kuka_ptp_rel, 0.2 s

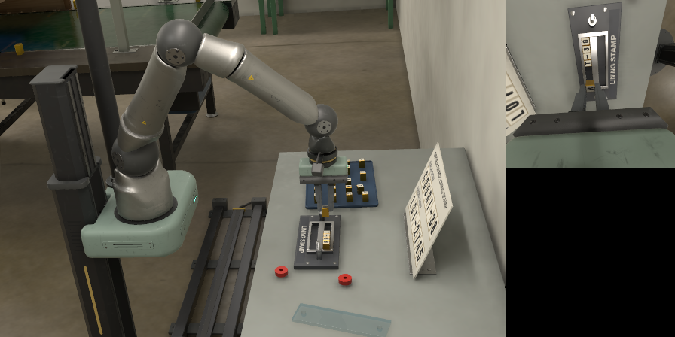R joints 39 30 39 111 -26 48 105, 508 -61 86, 0 0 -100, -100 1 0, 15. Torso joints 463. Base. Camera 596 -1552 977, -15 87 -46, 99 12 -9

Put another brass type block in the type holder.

PTP_REL {A1 0.65, A2 1.65, A3 -1.50, A4 -0.44, A5 -0.96, A6 -1.24, A7 -1.42}
GRIP(0.0)
